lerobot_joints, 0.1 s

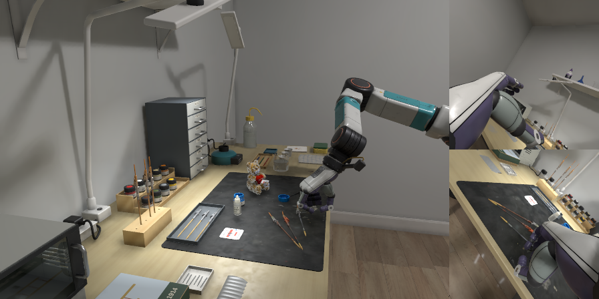R joints -41 128 47 108 71 -60 85, 628 -271 16, -5 9 -99, 91 -40 -8, 2, tips 17 32 104, 18 63 104, 6 36 87, -9 31 78, -18 32 70. L joints 65 17 -9 136 29 -76 85, 563 71 353, 50 -86 -11, -81 -42 -41, 93, tips 15 10 122, 21 -103 119, 4 -105 123, -13 -106 119, -28 -101 98. Torso joints 154. Camera 1250 389 440, -44 -86 -25, -89 46 -3
{"right_j1.pos": -40.6, "right_j2.pos": 127.9, "right_j3.pos": 47.3, "right_j4.pos": 107.6, "right_j5.pos": 71.5, "right_j6.pos": -59.7, "right_j7.pos": 84.8, "right_grip.pos": 2, "right_thumb_x.pos": 17.2, "right_thumb_y.pos": 32.3, "right_thumb_z.pos": 104.0, "right_index_x.pos": 18.3, "right_index_y.pos": 63.0, "right_index_z.pos": 103.9, "right_middle_x.pos": 6.2, "right_middle_y.pos": 36.2, "right_middle_z.pos": 86.7, "right_ring_x.pos": -9.1, "right_ring_y.pos": 31.4, "right_ring_z.pos": 78.4, "right_little_x.pos": -17.9, "right_little_y.pos": 32.4, "right_little_z.pos": 69.8, "left_j1.pos": 65.3, "left_j2.pos": 17.4, "left_j3.pos": -8.8, "left_j4.pos": 135.7, "left_j5.pos": 29.2, "left_j6.pos": -75.5, "left_j7.pos": 84.6, "left_grip.pos": 100, "left_thumb_x.pos": 15.0, "left_thumb_y.pos": 9.7, "left_thumb_z.pos": 122.0, "left_index_x.pos": 21.3, "left_index_y.pos": -103.4, "left_index_z.pos": 119.1, "left_middle_x.pos": 4.0, "left_middle_y.pos": -104.9, "left_middle_z.pos": 122.9, "left_ring_x.pos": -12.6, "left_ring_y.pos": -105.6, "left_ring_z.pos": 119.4, "left_little_x.pos": -28.4, "left_little_y.pos": -101.5, "left_little_z.pos": 98.4, "t1.pos": 154.4}

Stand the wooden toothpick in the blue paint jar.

{"right_j1.pos": -40.2, "right_j2.pos": 127.8, "right_j3.pos": 47.0, "right_j4.pos": 108.1, "right_j5.pos": 71.2, "right_j6.pos": -60.9, "right_j7.pos": 87.0, "right_grip.pos": 3, "right_thumb_x.pos": 18.1, "right_thumb_y.pos": 31.4, "right_thumb_z.pos": 103.8, "right_index_x.pos": 17.3, "right_index_y.pos": 63.6, "right_index_z.pos": 104.9, "right_middle_x.pos": 6.0, "right_middle_y.pos": 36.4, "right_middle_z.pos": 86.4, "right_ring_x.pos": -9.1, "right_ring_y.pos": 31.2, "right_ring_z.pos": 77.6, "right_little_x.pos": -17.5, "right_little_y.pos": 32.9, "right_little_z.pos": 70.5, "left_j1.pos": 65.3, "left_j2.pos": 17.4, "left_j3.pos": -8.9, "left_j4.pos": 135.7, "left_j5.pos": 29.2, "left_j6.pos": -75.5, "left_j7.pos": 84.6, "left_grip.pos": 100, "left_thumb_x.pos": 15.0, "left_thumb_y.pos": 9.7, "left_thumb_z.pos": 122.0, "left_index_x.pos": 21.3, "left_index_y.pos": -103.4, "left_index_z.pos": 119.1, "left_middle_x.pos": 4.0, "left_middle_y.pos": -104.9, "left_middle_z.pos": 122.9, "left_ring_x.pos": -12.6, "left_ring_y.pos": -105.6, "left_ring_z.pos": 119.4, "left_little_x.pos": -28.4, "left_little_y.pos": -101.5, "left_little_z.pos": 98.4, "t1.pos": 154.4}
